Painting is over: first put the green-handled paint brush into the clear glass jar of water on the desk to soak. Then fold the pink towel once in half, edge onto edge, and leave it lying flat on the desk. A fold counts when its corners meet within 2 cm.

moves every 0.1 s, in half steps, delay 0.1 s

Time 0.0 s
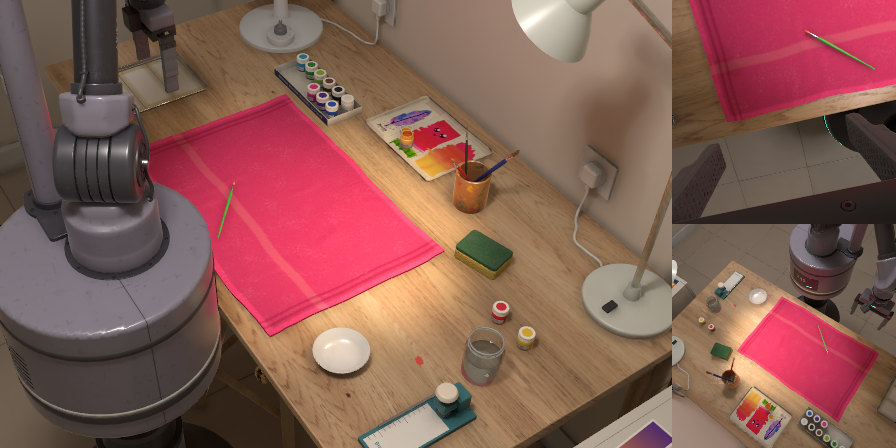C545 R420762612500600500554500416110e419649546

hold
R500504500
R500518500e500518500
R500534500e500536498
R500546500e500546500
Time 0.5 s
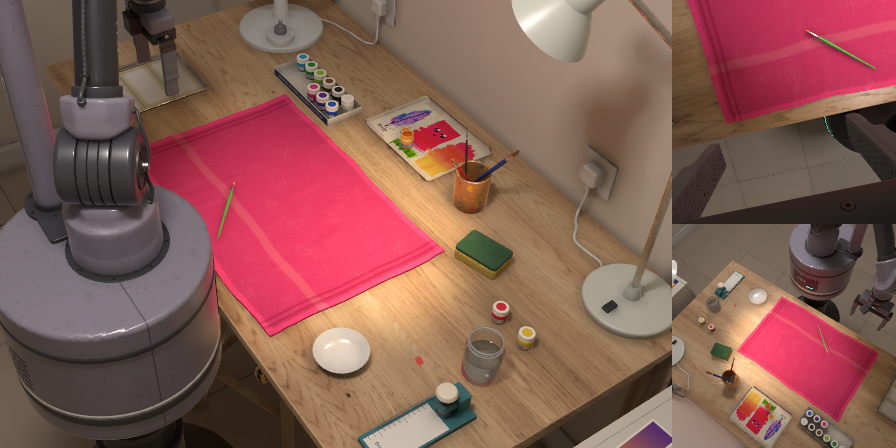C545 R420765612500600500554500416110e419650547

R500552500e500546504
R500550500e500544504
R500542500e500542500
R500540500e500542500
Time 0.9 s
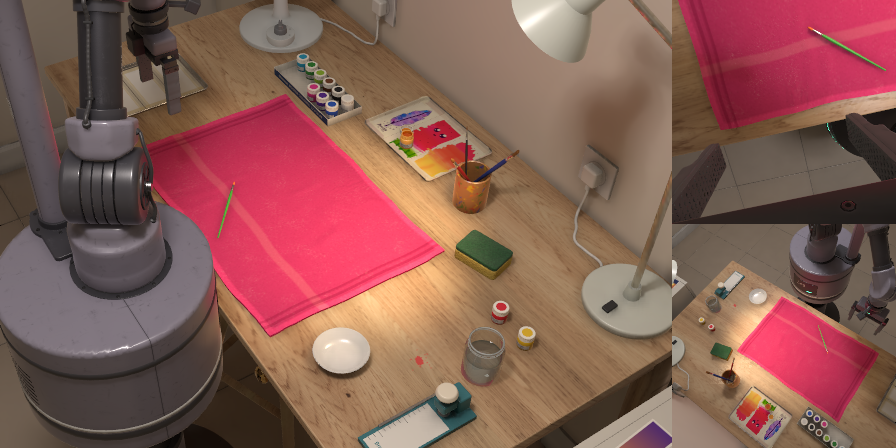C545 R420777612500600500554500416110e419662547

R500542500e500542500
R500538500e500540498
R500524500e501532494
hold
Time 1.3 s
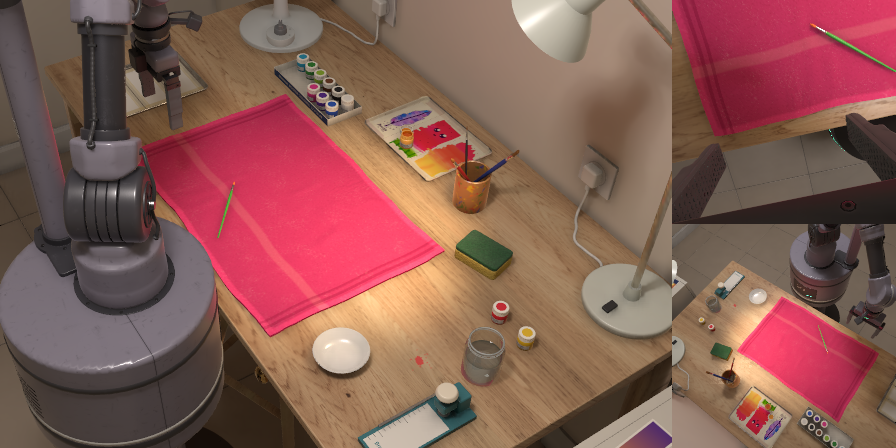C545 R420785612500600500554500416110e419669547

hold
hold
hold
hold
R514510486500490500460
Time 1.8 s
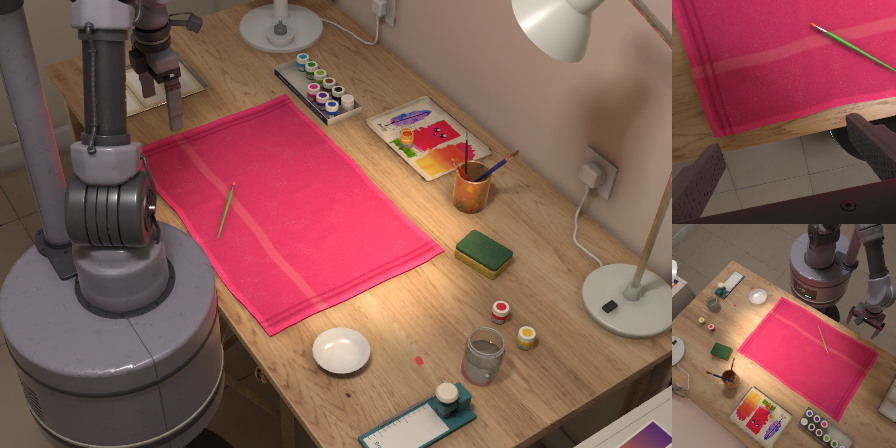C545 R420785612500600500554500416110e419671546

R528522471500480500460
R539530463500472500460
R544534457500466500500
R548538454500464498460
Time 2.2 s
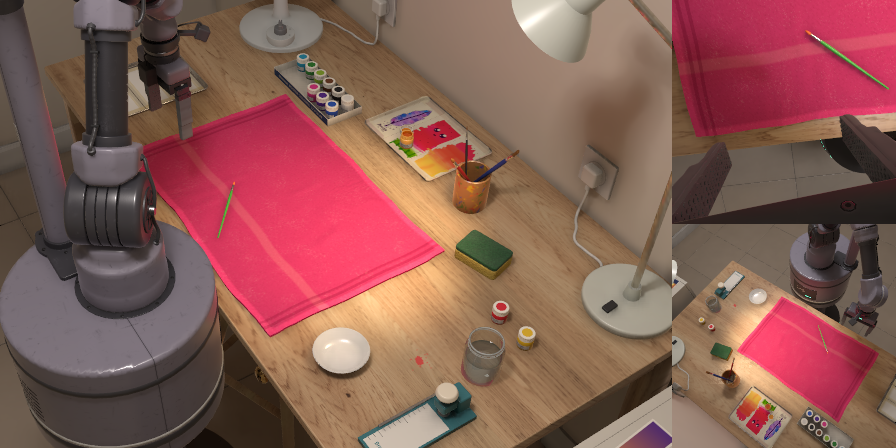C545 R426789607499600500565500424089e422670545

R548542454500464498467
R546544453498464498500
R546548455498464498500
R544552457500462498500
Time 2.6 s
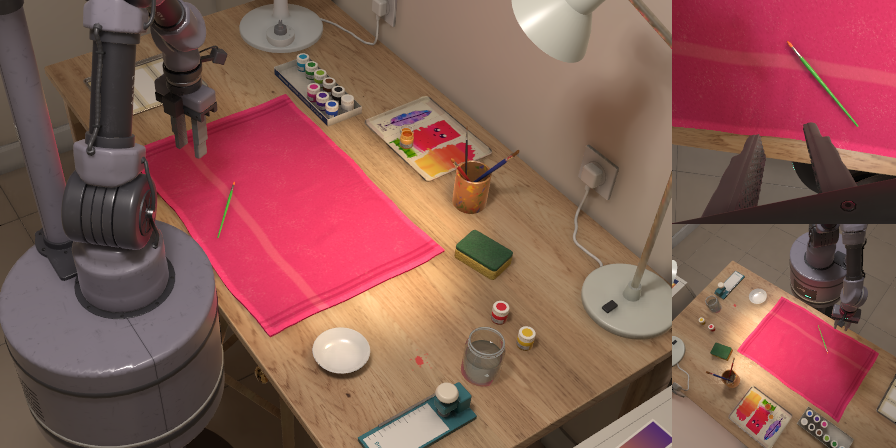C545 R437799595500600500585500447037e428671545

R541554461500462498500
R539558464500464498500
R534562468500464498500
R526564473498470498500
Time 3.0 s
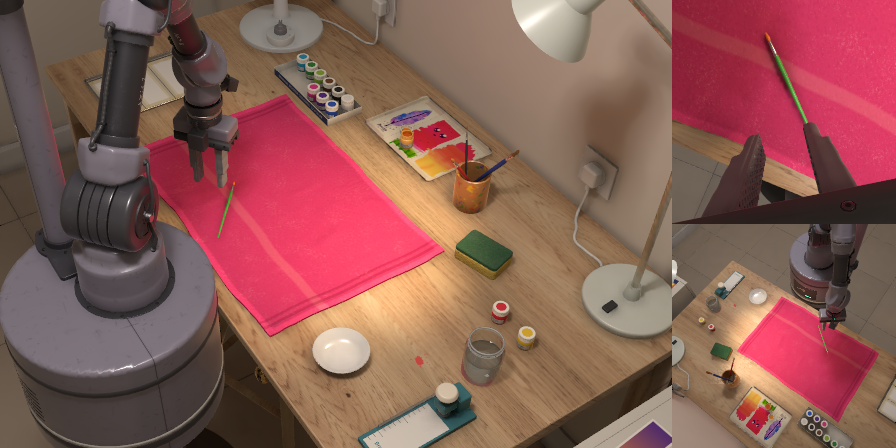C545 R445810587500600500595501470037e433674548

R519560480498478500500
R513554490500488500500
R509544493
R502524496
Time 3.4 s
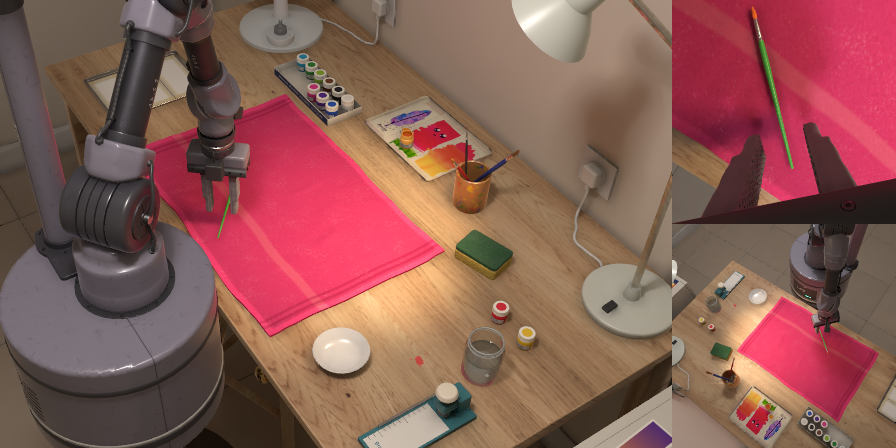C545 R450825583499600500599501487037e440682558

R500508498
hold
hold
R500500502
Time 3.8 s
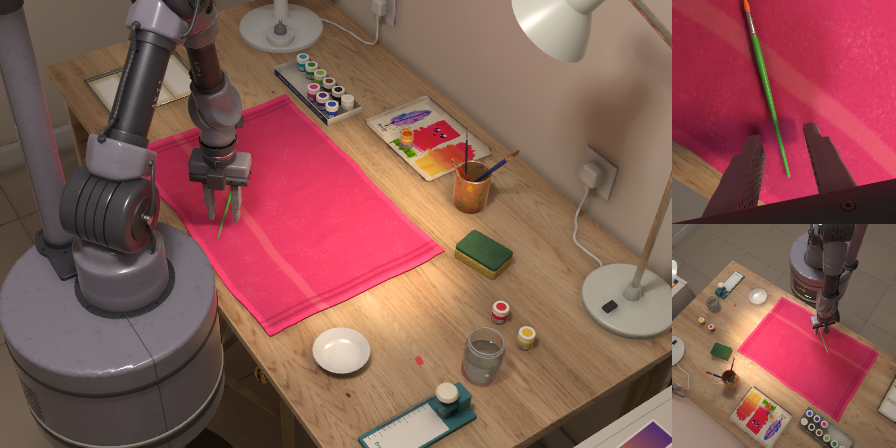C545 R450827582500600500599500487037e440683558

R500504502
R498508502
R496510503
R496510503
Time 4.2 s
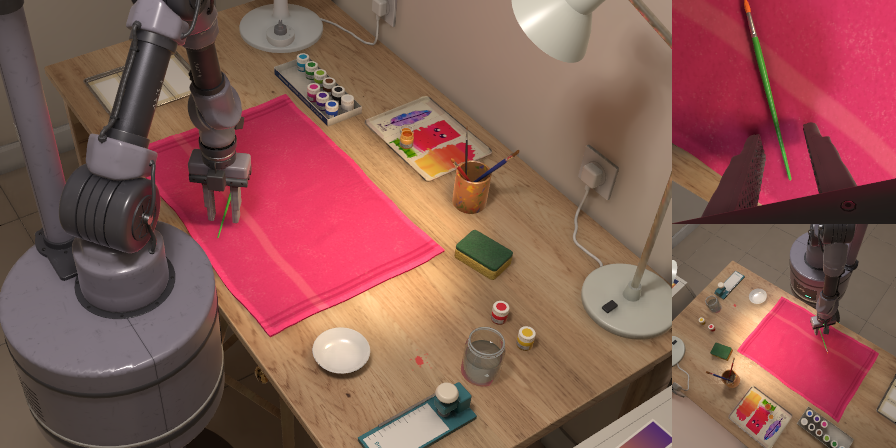C545 R449828583500600500599500487037e440684560

R498510502
R500512500
R500512500
R500510500
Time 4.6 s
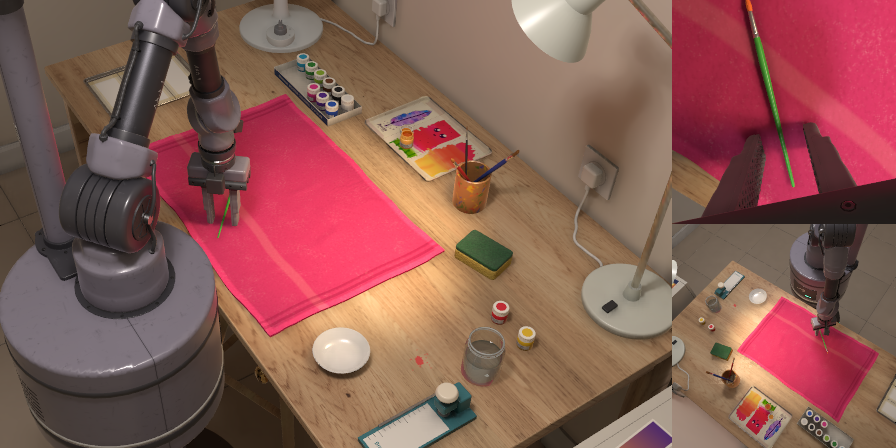C545 R449830583500600500599500487037e441686561

R500510500
R500512500
R500500500
hold
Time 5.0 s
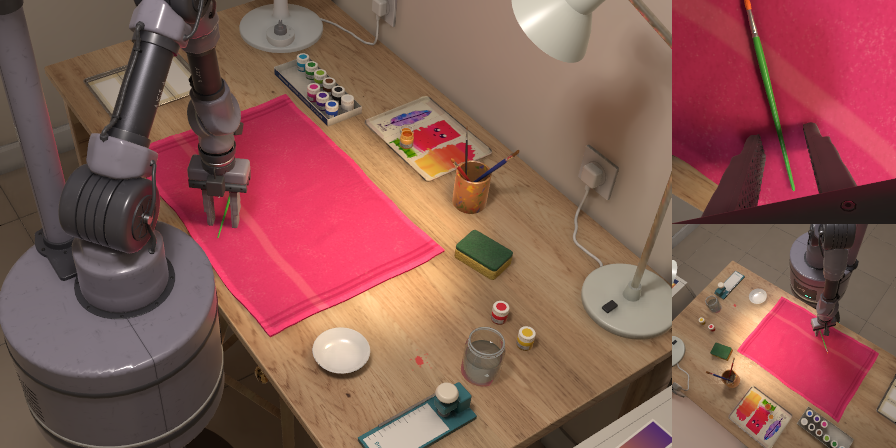C545 R449831583500600500599500487037e441686562

R500502500
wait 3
R500500500
R500498500
R500498500
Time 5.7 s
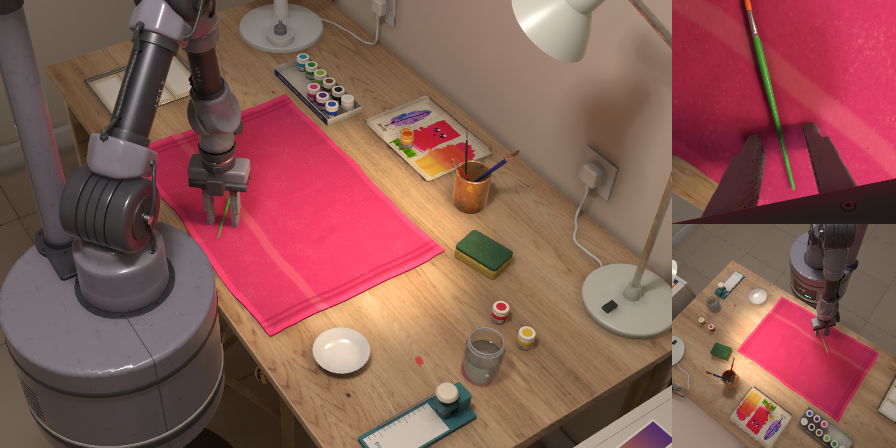C545 R449831583500600500599500487037e441686562

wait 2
R500500500500500500490
R500500500500500500490
R500500500500500500490
hold
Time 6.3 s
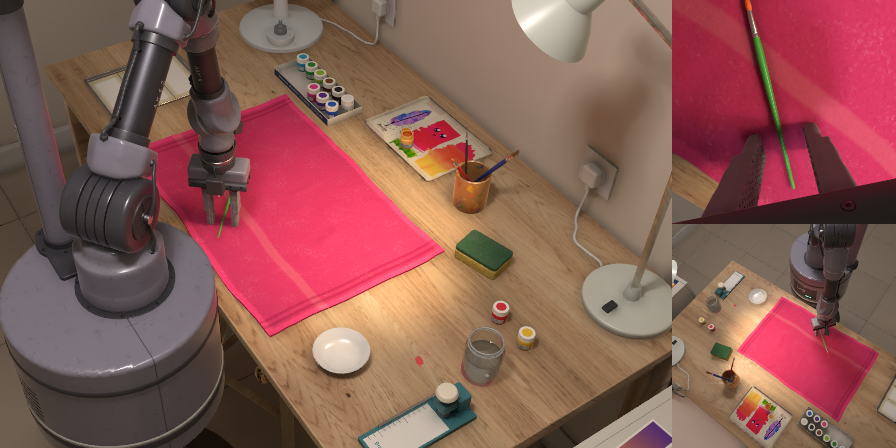C545 R449831583500600500599500487033e441686562

R500500500500500500490
R500500500500500500490
R500500500500500500490
R500500500500500500492
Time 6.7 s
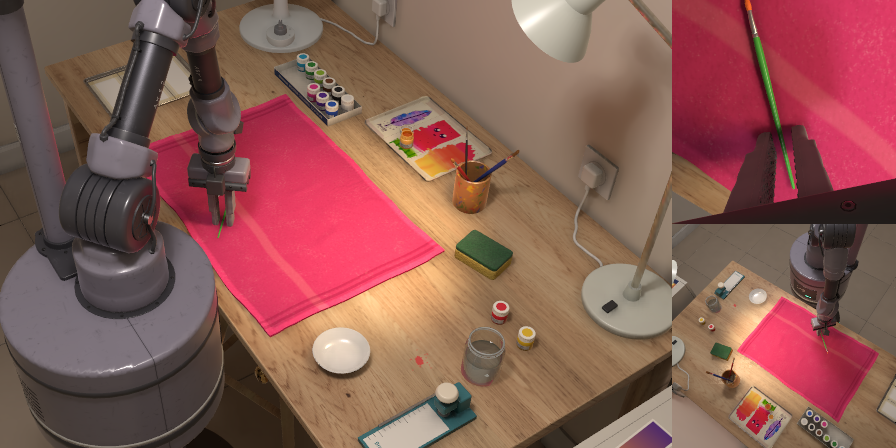C545 R449831583500600500599500487017e441686562

R500500500500500500491
R500500500500500500491
R500500500500500500492
R500500500500500500495
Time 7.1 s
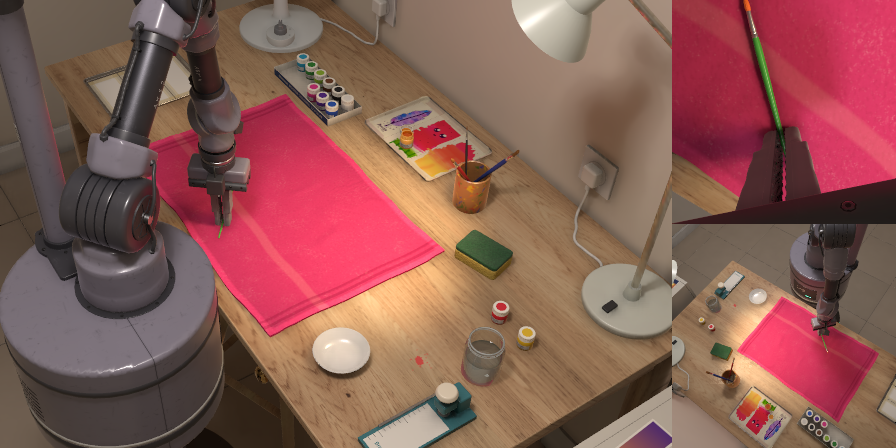C545 R449831583500600500599500487005e441686562

hold
hold
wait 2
R507474495
R516448488
